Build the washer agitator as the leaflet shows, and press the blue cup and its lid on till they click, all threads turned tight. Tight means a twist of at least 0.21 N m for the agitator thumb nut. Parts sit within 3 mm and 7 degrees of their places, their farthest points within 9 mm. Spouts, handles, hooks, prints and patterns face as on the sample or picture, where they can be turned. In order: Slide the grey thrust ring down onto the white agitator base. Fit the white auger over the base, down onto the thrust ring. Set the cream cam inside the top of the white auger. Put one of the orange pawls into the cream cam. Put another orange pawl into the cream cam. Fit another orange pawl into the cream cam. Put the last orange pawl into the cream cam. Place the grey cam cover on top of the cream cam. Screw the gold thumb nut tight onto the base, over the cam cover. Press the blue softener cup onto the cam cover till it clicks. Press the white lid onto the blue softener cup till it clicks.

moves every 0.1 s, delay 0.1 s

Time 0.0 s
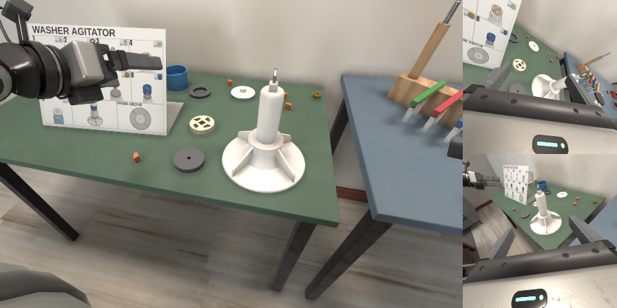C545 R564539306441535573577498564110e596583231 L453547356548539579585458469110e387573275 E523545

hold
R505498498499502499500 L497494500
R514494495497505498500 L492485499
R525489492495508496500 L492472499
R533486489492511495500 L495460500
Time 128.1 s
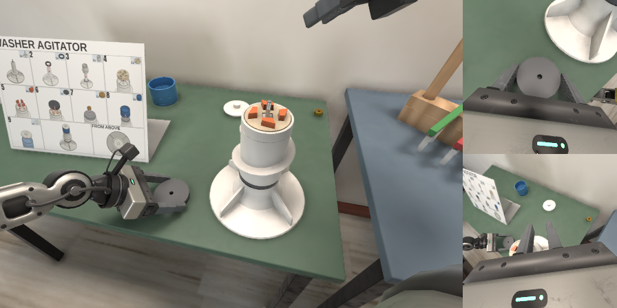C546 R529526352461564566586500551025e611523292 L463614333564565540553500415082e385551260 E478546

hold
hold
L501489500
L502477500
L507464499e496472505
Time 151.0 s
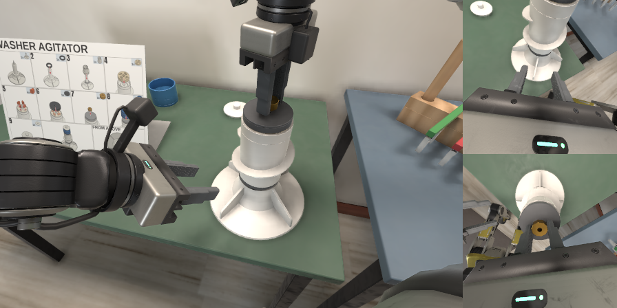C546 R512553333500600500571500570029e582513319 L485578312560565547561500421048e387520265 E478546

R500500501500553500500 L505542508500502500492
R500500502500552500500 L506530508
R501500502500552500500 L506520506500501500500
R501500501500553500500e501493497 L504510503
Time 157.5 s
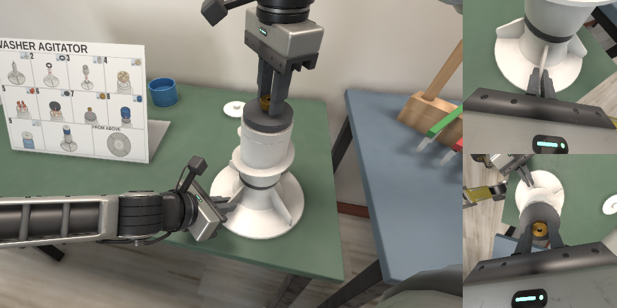C546 R512553333500600500473500596029e581514320 L496609322561564546560500420006e399548274 E478546

R498500500500557500500
R498500500500557500500
R498500501500557500500e500493498
R499500501500557500500
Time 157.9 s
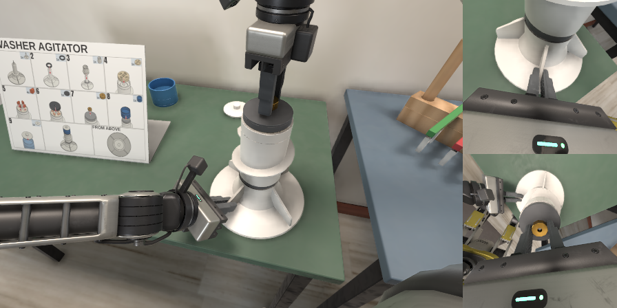C546 R512553333500600500556500583029e581512319 L496609322561564546560500420006e399548274 E478546

R499500501500557500500
R499500501500557500500
R499500501500557500500e500493498
R499500501500557500500
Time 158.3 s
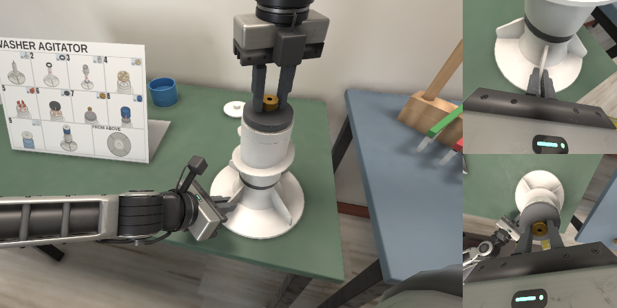C546 R512553333500600500599500511029e582509318 L496609322561564546560500420006e399548275 E478546

R499500501500557500500
R500500501500557500500e500492497
R500500501500557500500
R500500501500558500500
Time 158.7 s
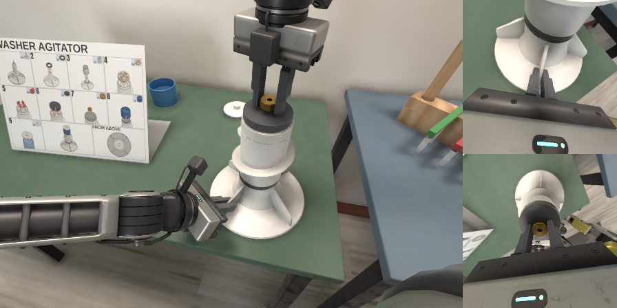C546 R512553333500600500573500432029e582506317 L496609322561564546560500420006e399548274 E478546

R500500501500554500500
R500500501500533500500
R500500500500511500500
hold
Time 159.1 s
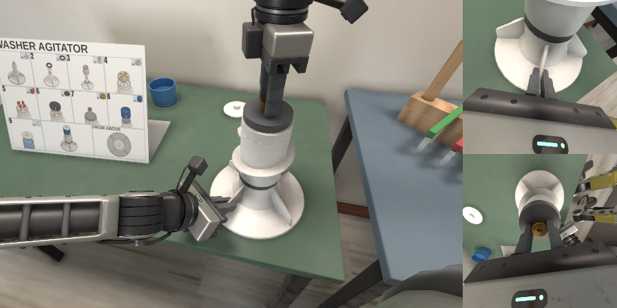C546 R512553333500600500510500400029e582504316 L497609322561564546560500420006e400548275 E478546

hold
R501500500500500500511
hold
R500500500
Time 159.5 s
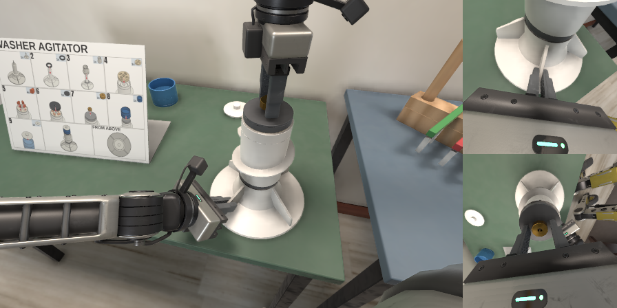C546 R512553333500600500508500400040e582504316 L497609322561564546560500420006e400548274 E478546

hold
R500500500500496500500
R500500500500476500500
R500500500500454500500e500503501
R500500500500445500500
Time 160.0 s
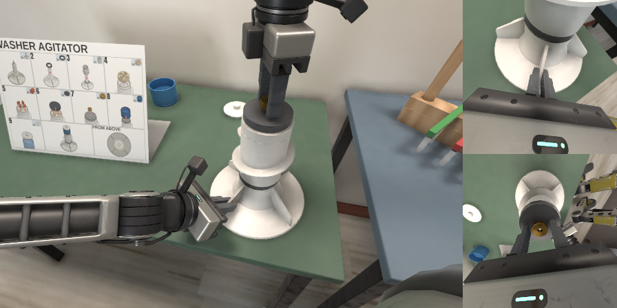C546 R512553333500600500524500403040e582505316 L496609322561564546560500420006e400548274 E478546

R500500500500443500500
R500500500500443500500
R500500500500443500500e500504502
R500500500500443500500
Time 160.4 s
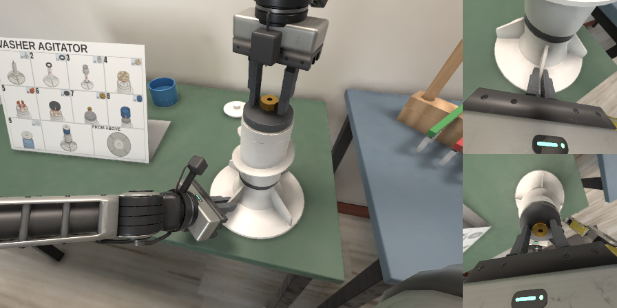C546 R512553333500600500589500454040e582507318 L496609322561564546560500420006e399548274 E478546

R500500500500443500500
R500500500500443500500
R500500500500443501500e501503500
R500500500500443501500
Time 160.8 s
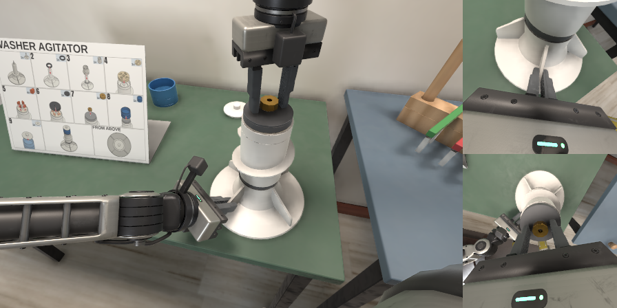C546 R512553333500600500592500538040e581510319 L496609322561564546560500420006e400548274 E478546

R500500499500443500500
R500500500500443500500
R500500500500443500500
R500500500500443500500
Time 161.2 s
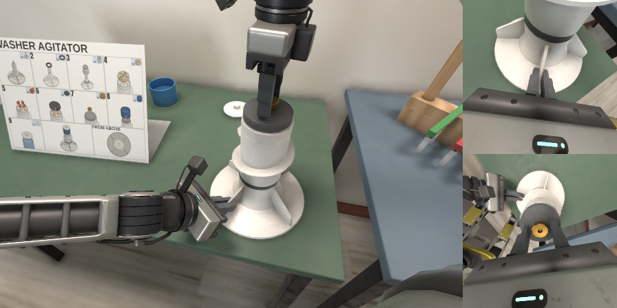C546 R512553333500600500530500595040e581512319 L496609322561564546560500420006e399548274 E478546

R500500499500443500500e500503501
R500500500500443500500
R500500500500443500500
R500500500500443500500
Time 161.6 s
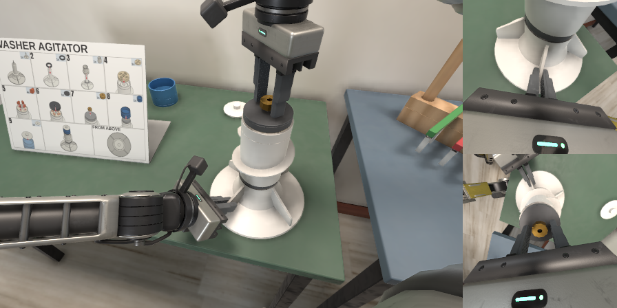C546 R512553333500600500447500585040e581514320 L496609322561564546560500420006e400548274 E478546

R500500500500443500500e500504501
R500500500500443500500
R500500500500443500500
R500500500500443500500e500504501
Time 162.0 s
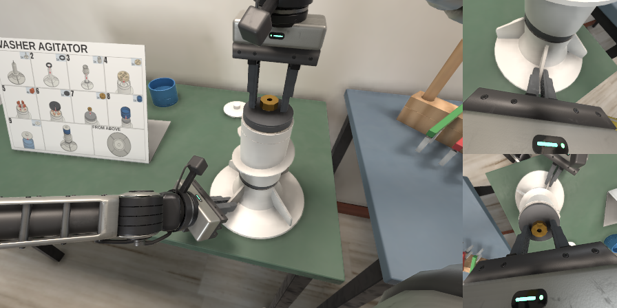C546 R512553333500600500401500514040e580517321 L496609322561564546560500420006e399548274 E478546

R500500500500443500500
R500500500500443500500
R500500500500447500500e499503501
R501500499500467500500
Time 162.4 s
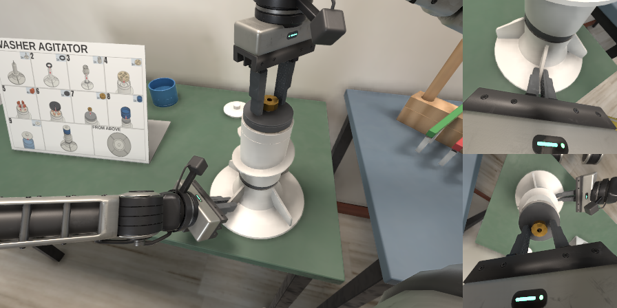C546 R512553333500600500425500433040e580519321 L496609322561564546560500420006e400548274 E478546

R501500499500488500500
R500500500
hold
hold
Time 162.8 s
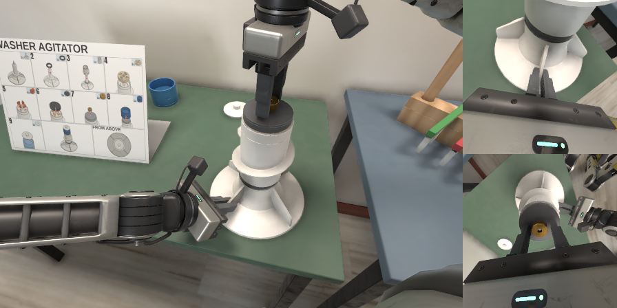C546 R512553333500600500449500414040e580519321 L496609322561564546560500420006e399548274 E478546

hold
R499500501500500500484
hold
hold
hold
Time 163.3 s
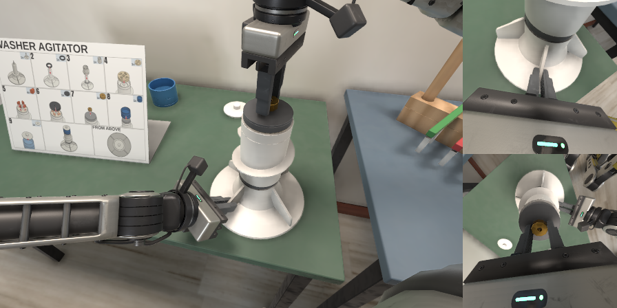C546 R512553334500600500448500414029e580519322 L497609322561564546560500420006e400548274 E478546

R500500500500504500500
R500500500500525500495
R500500500500546500500
R500500500500555500500e502494498
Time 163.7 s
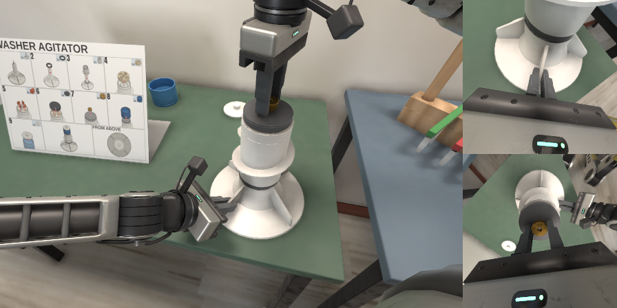C546 R512553334500600500435500424029e580519322 L496609322561564546560500420006e399548274 E478546

R500500500500557500500
R500500500500557500500
R499500499500557500500
R499500499500557500500e501493498
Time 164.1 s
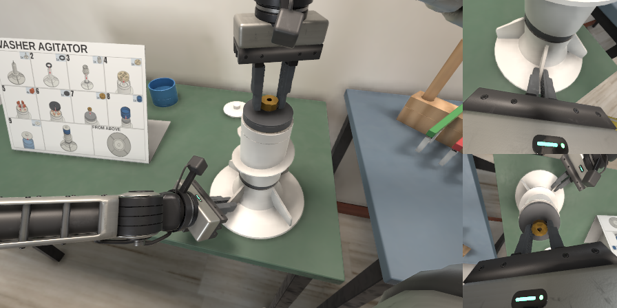C546 R512553334500600500400500499029e580517321 L496609322561564546560500420006e399548274 E478546

R498500499500557500500
R498500499500557500500
R498500500500557500500
R498500500500557500500e500494499
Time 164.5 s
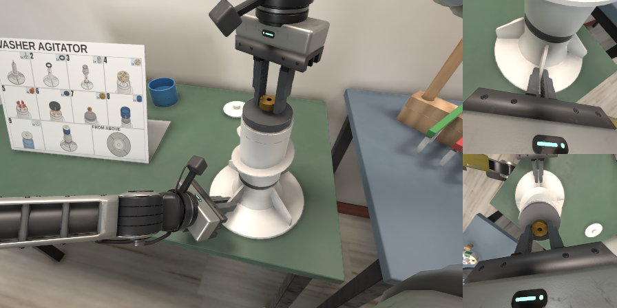C546 R512553334500600500435500576029e581515320 L496609322561564546560500420006e399548274 E478546

R497500500500557501500
R497500500500557501500
R497500501500557500500e501493498
R497500501500557500500
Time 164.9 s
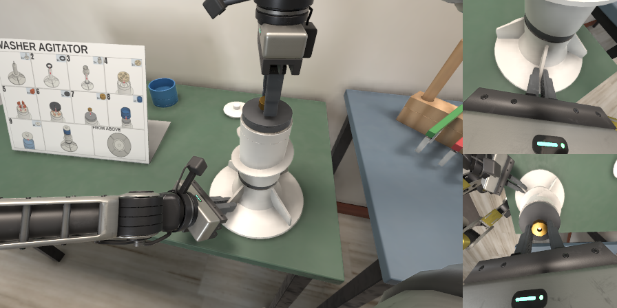C546 R512554333500600500516500599029e581513320 L496610322561564547561500420006e399548274 E478546

R498500501500557501500
R498500501501557501500
R498500501501557500500
R499500502501557500500e500492497
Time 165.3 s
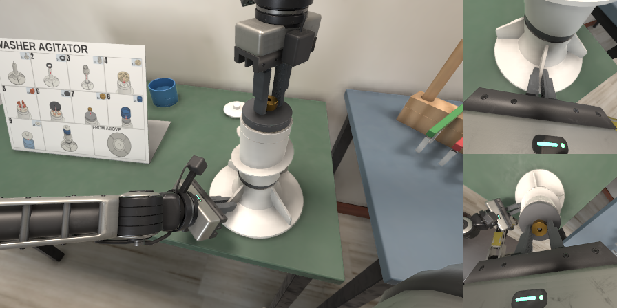C546 R512554333500600500585500552029e581510319 L496609322561564547561500421006e399548274 E478546

R499500502501557500500
R500500502501557500500
R500500502501557500500
R500500502500558499500e500492498
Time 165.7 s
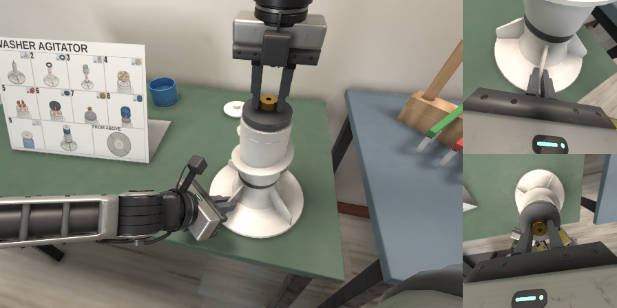C546 R512553333500600500595500469029e582508318 L496609322561564547561500421006e399548274 E478546

R501500502500558499500
R501500501500557499500
R501500501500553499500
R501500501500533499500
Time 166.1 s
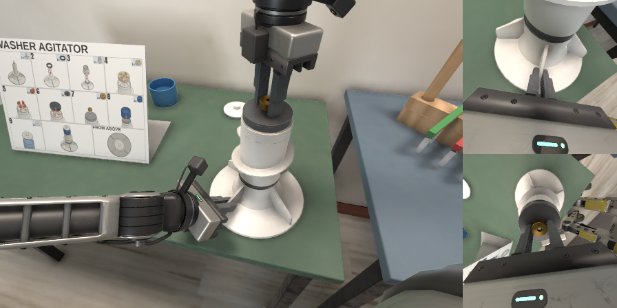C546 R511554333499600500537500407029e582505317 L496610322561564547561500421006e400548274 E478546

hold
R502500500500502500500
hold
hold
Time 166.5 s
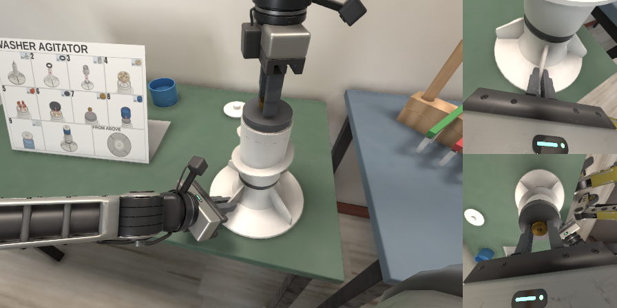C546 R511554333499600500508500400029e582505316 L497609322561564547561500421006e400548274 E478546

R500500500500500500500
hold
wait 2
R500500500500500500511
hold
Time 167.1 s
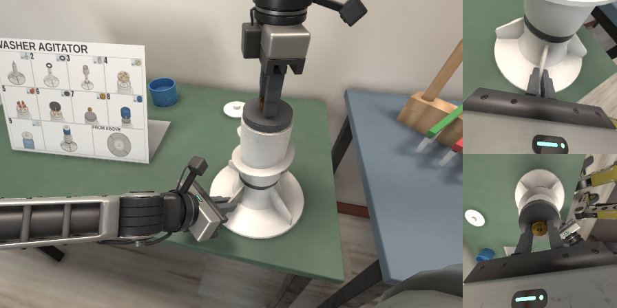C546 R511554333499600500507500400030e582505316 L497609322561564547561500421006e400548274 E478546

R500500500500498500500
R501500500500479499500
R501500500500457499500
R500500500500446500500
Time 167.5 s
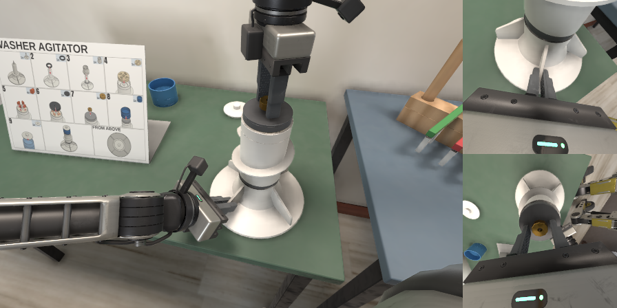C546 R512554334500600500529500404040e581505317 L497609322561564547561500421006e400548274 E478546

R500500500500443501500
R500500500500443500500e500503501
R500500500500443500500
R500499500500443500500
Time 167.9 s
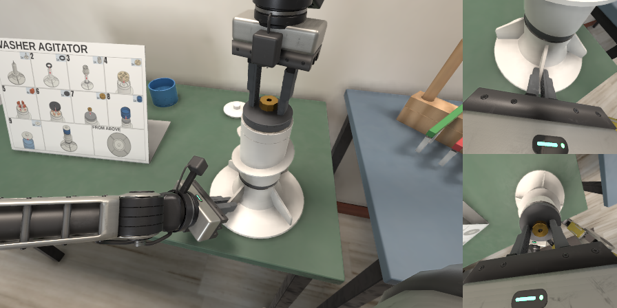C546 R512554334500600500592500460040e581508318 L497609322561564547561500421006e399548274 E478546

R500500500500443500500
R500500500500443500500
R500500500500443501500e500503501
R500500500500443501500
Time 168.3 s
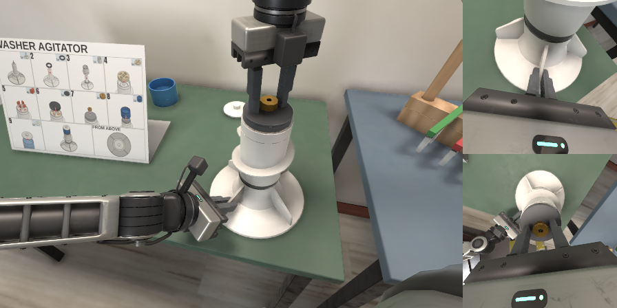C546 R512554334500600500590500544040e581511319 L497609322561564547561500421006e400548274 E478546

R500500499500443500500
R500500500500443500500
R500500500500443500500
R500500500501443500500e499503501
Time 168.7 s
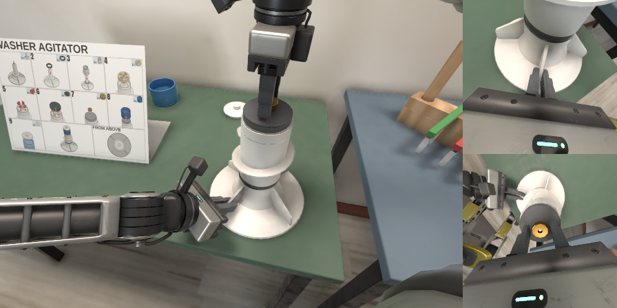C546 R512554334500600500524500597040e581513320 L497610322561564547561500421006e400548274 E478546

R500500500500443500500
R500500500500443500500
R500500500500443500500
R500500499500443500500e499503501
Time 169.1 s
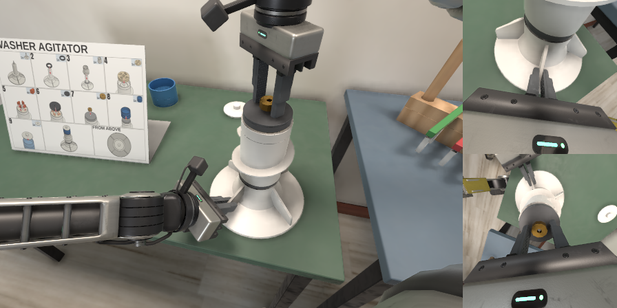C546 R512554334500600500442500581040e581515320 L497610322561564547561500421006e400548274 E478546

R500500500500443500500
R500500500500443500500
R500500500500443500500
R500500500500443500500e498502501
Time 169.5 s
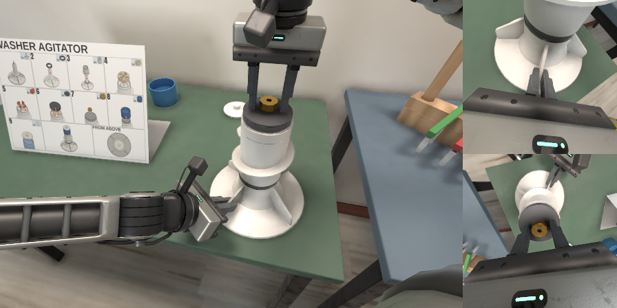C546 R512554334500600500400500508040e580517321 L497610322561564547561500421006e400548274 E478546

R500500500500443500500
R500499500500443500500
R500500500500444500500
R500500500500462500500
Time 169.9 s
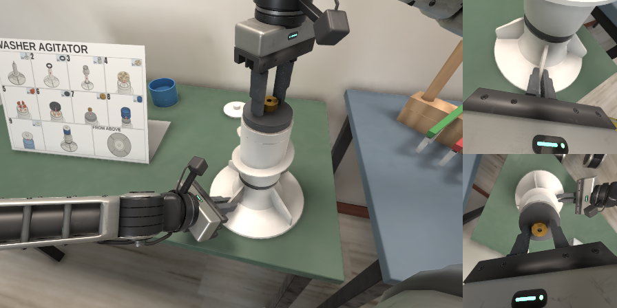C546 R512554334500600500430500429040e580519321 L497610322561564547561500421006e400548274 E478546

R500500500500485500500
hold
hold
R500500499500501500484
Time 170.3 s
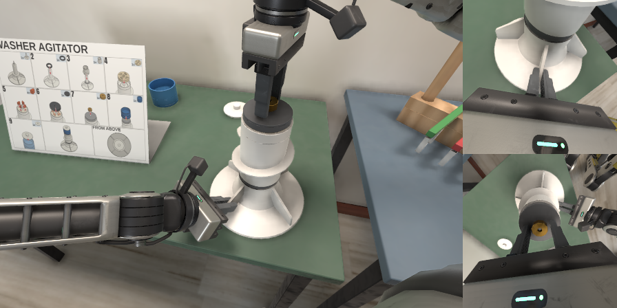C546 R512554334500600500448500414040e580521322 L497610322561564547561500421006e400548274 E478546

hold
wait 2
R500500500500501500500
R500500500500519500500e500495499
R500500500500543500500
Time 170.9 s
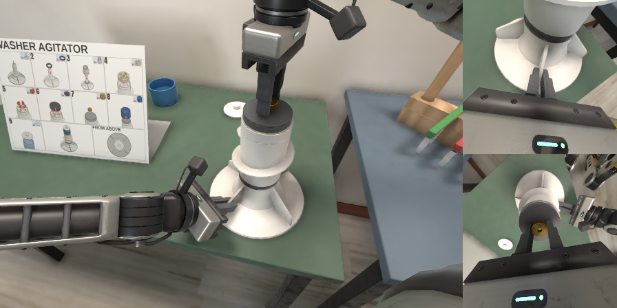C546 R512554334500600500447500415028e580521322 L497610322561564547561500421006e400548274 E478546

R500500500500554500500
R500500499500556500500
R499500499500557500500e501492498
R499500499499557500500
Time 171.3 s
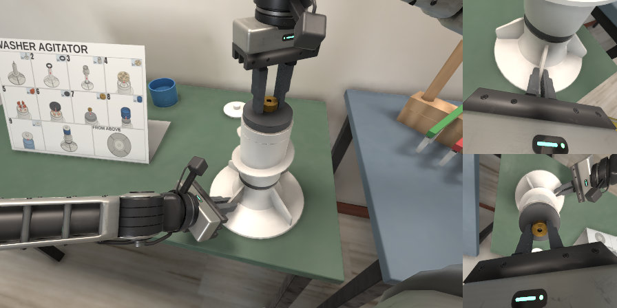C546 R512554334500600501404500473028e580519321 L496610322561564547561500420006e399548274 E478546

R499500499499557500500
R499500500500557500500
R499500500500557500500
R499500500500557500500e499494499
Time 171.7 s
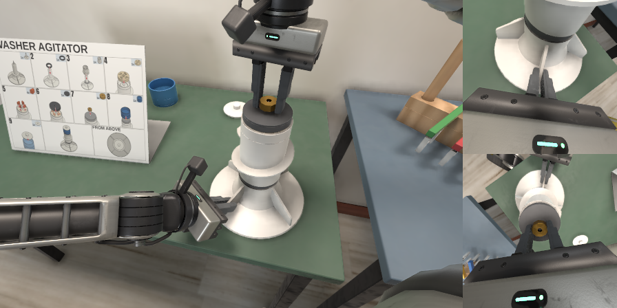C546 R512554334500600500417500556028e581516320 L496609322561564547561500420006e399548274 E478546

R498500500500557500500
R498500500500558500500
R498500500500558500500e499494499
R498500501500557501500
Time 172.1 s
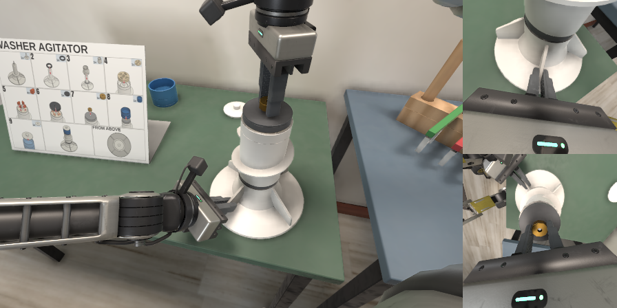C546 R512554333500600500490500599028e581514320 L496610322561564547561500420006e399548274 E478546

R498500501500557501500
R498500501500557500500e500493498
R498500501500557500500
R498500501501557500500
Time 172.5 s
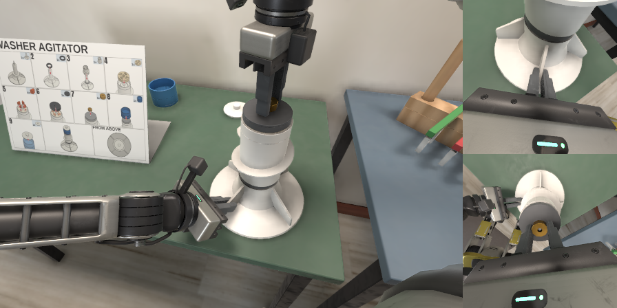C546 R512554333501600500569500572028e581512319 L496609322561564547561500420006e399548274 E478546

R499500502501557500500
R499500502501557500500e500493498
R499500502501557500500
R499500502501557500500
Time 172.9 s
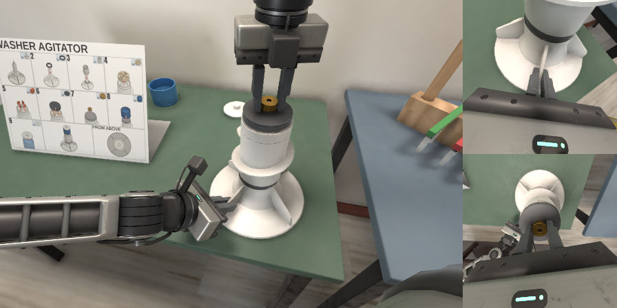C546 R512554333500600500600500494028e582509318 L496609322561564547561500420006e399548274 E478546

R499500502500557500500
R500500502500558500500e500492497
R500500501500558500500
R500500501500556499500
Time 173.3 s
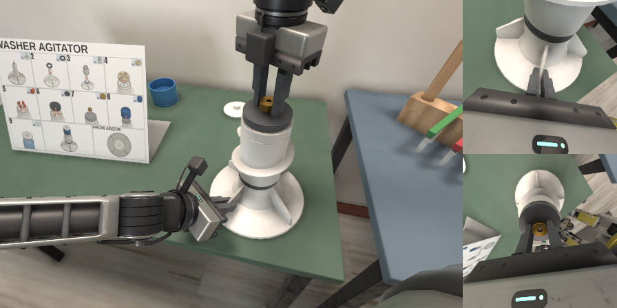C546 R512554333500600500560500420028e582507317 L496609322561564546561500420006e400548274 E478546

R500500501500537499500
R500500501500515500500
hold
hold
